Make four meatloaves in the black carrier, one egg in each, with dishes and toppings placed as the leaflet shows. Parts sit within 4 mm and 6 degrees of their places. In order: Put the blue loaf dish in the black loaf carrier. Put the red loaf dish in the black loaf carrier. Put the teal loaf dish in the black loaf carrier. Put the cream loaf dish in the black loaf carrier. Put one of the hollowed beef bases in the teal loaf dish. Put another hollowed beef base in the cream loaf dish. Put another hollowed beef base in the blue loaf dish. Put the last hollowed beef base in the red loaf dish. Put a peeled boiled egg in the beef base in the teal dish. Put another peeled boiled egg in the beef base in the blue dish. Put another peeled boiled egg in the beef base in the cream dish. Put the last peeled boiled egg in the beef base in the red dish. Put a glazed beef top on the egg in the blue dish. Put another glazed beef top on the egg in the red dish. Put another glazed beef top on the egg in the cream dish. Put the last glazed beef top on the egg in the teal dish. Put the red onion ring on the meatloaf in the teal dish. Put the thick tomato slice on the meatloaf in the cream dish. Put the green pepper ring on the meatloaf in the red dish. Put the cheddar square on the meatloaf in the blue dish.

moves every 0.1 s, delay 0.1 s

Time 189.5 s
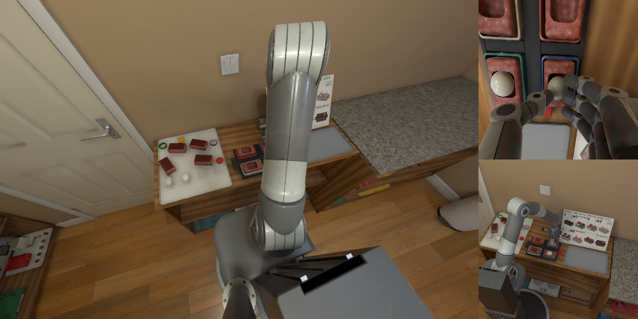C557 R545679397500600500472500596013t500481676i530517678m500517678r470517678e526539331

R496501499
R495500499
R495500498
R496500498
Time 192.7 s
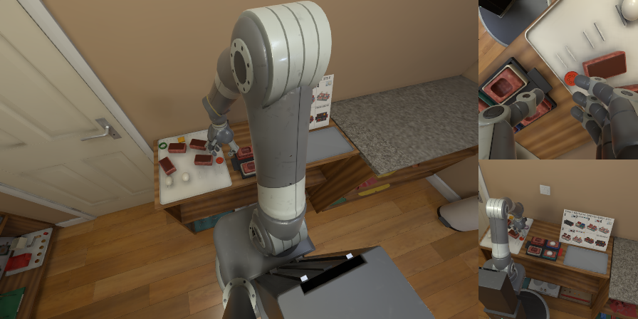C557 R479665369501600500408501538047t500464676i530534678m500534678r470534678e512527306

R457504481500482500500
R455505481500482500500
R455507481500482501500
R456508480500482501500e480506504
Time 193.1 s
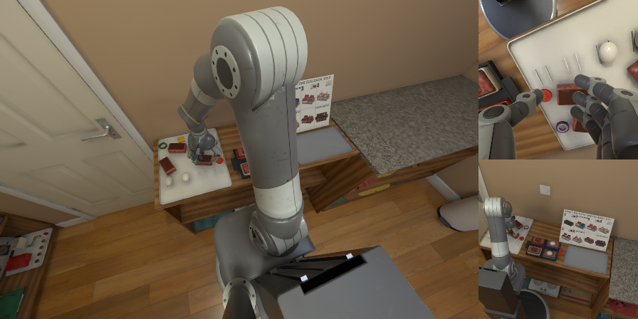C557 R459667361501600500401501511047t500464676i530534678m500534678r470534678e506529307

R457509481500482501500e478508505
R459512482500483500500
R463515484500485500500
R470517487500487501500
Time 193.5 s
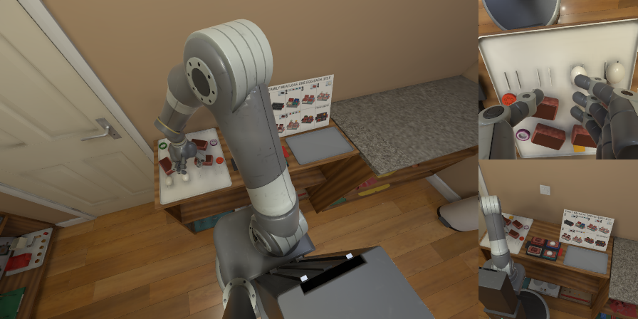C557 R440672352501600500401501484047t500464676i530534678m500534678r470534678e497533309

R478517490500490501500
R486515494500494501500
R494513497
R499507499
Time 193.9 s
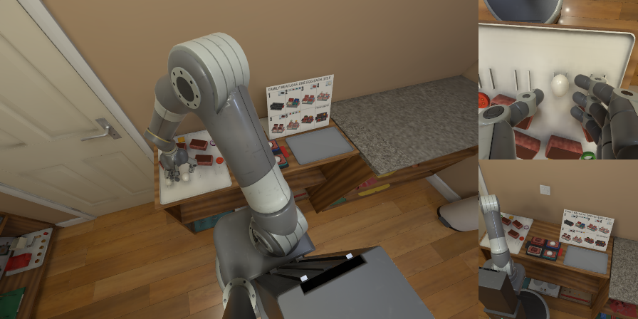C557 R431680349501600500404501471047t500464676i530534678m500534678r470534678e489538313

hold
hold
R500500500
R500501500
